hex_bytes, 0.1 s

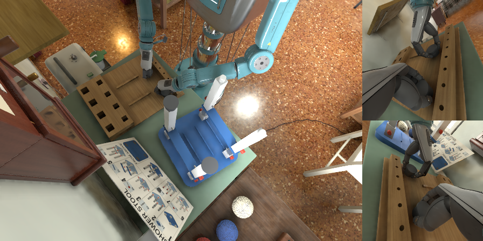R -102 946 581, 0 100 0, -14 0 -99, 27, tips 15 26 124, 21 67 125, 4 68 125. L -12 945 467, 0 100 0, 99 0 -14, 27, tips 15 -25 124, 22 -67 125, 4 -68 125. Base. Camera 1732, 7 95 32, 100 -7 0

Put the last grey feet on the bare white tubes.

801809800800800800E1F7FD7F28077FE81280E800800800800800800800800800DF5800800800800800800800800800800800800
